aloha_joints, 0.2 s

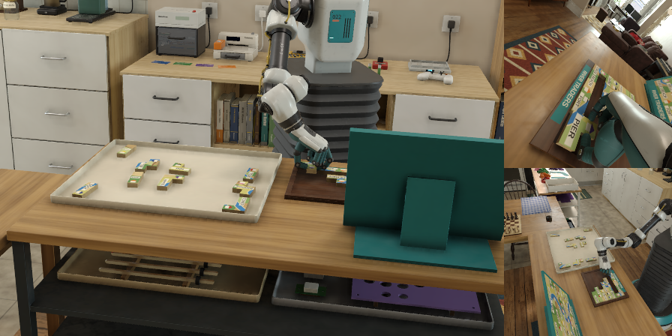R joints 39 13 82 46 -100 -59, 562 -220 22, -1 0 -100, 37 93 -1, 13, tips 16 27 107, 18 65 108, 7 45 62, -10 42 56, -22 42 51. Torso joints 282. Base. Camera 2311 -775 708, -91 20 -35, 20 98 3
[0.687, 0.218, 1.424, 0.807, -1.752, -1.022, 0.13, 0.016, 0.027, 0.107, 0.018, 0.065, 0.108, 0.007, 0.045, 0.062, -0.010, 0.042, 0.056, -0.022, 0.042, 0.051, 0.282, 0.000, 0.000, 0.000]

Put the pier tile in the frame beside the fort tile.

[0.685, 0.214, 1.419, 0.802, -1.746, -1.027, 0.00, 0.017, 0.036, 0.103, 0.020, 0.054, 0.103, 0.007, 0.045, 0.062, -0.010, 0.043, 0.056, -0.021, 0.041, 0.051, 0.282, 0.000, 0.000, 0.000]
